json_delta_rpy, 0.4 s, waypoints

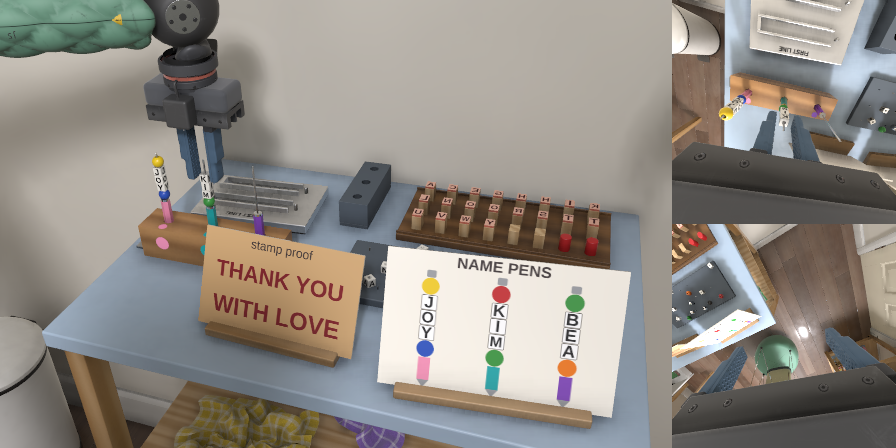R 718 -254 328, 0 0 -100, 0 -100 0, 110. L 727 385 141, 0 0 -100, 21 -98 0, 22. Camera 154 -184 553, 71 46 -54, 52 -85 -3

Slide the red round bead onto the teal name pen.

{"right": {"position": {"x": -0.5, "y": 0.1, "z": 0.4}}, "left": {"position": {"x": 4.4, "y": -24.6, "z": 48.6}, "rotation": {"roll": -0.1, "pitch": 0.0, "yaw": 5.7}}}
